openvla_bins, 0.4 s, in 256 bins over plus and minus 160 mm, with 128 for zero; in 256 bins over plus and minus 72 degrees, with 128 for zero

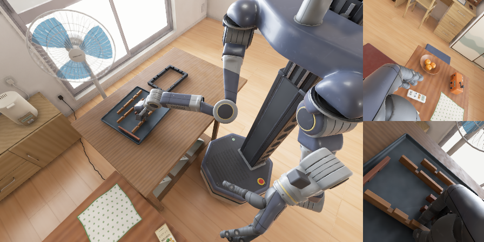R -203 -18 985, 5 57 82, -83 -43 35, 0, tips 15 36 125, 16 56 127, 6 43 74, -10 40 66, -22 39 60. L 115 223 458, -80 9 60, 10 -96 28, 96, tips 15 12 123, 21 -106 124, 4 -106 125, -13 -107 122, -28 -104 102. Base. Camera 815, -5 -57 -82

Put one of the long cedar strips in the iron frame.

128 126 125 128 128 128 0 129 131 126 128 125 127 128 128 126 128 128 126 128 128 126 128 128 128 128 128 128 255 128 128 128 128 128 128 128 128 128 128 128 128 128 128 128 128 128 128
